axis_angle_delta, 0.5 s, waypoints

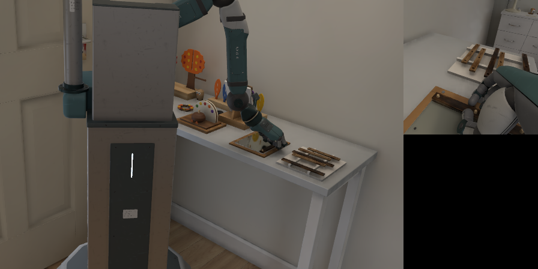R -8 -519 8, 40 -38 -84, -76 -65 -7, 3, tips 18 34 106, 18 59 108, 7 44 68. Base. Camera -1465 115 681, 90 -22 -39, -20 -98 9

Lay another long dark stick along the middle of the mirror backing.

rotation: -0.30 -0.58 0.76 0.4; gripper: 1.0; thumb: 0.0 -0.5 0.0; index: -0.1 0.6 0.0; middle: 0.0 0.0 0.5
base: 0.0 0.0 0.1
